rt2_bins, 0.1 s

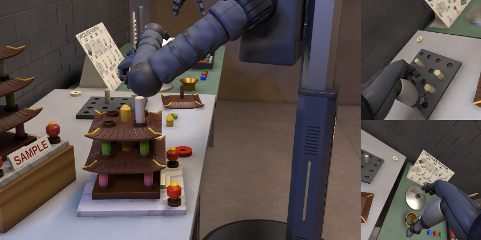R 438 -319 316, 0 0 -100, 100 5 0, 96, tips 15 -12 123, 21 106 124, 4 106 125, -13 107 122, -28 104 102. L 509 35 100, -1 -6 -100, -99 16 0, 18, tips 15 -24 124, 15 -70 125, 7 -43 74, -10 -40 66, -21 -39 60. Base. Camera -232 1452 540, 35 -87 -34, -93 -37 0

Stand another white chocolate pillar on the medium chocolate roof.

0 128 128 128 128 128 128 0 128 128 128 128 128 128 128 128 128 128 128 128 128 128 128 128 128 126 127 128 128 207 128 128 128 128 128 128 128 128 128 128 128 128 128 128 128 128 128 128
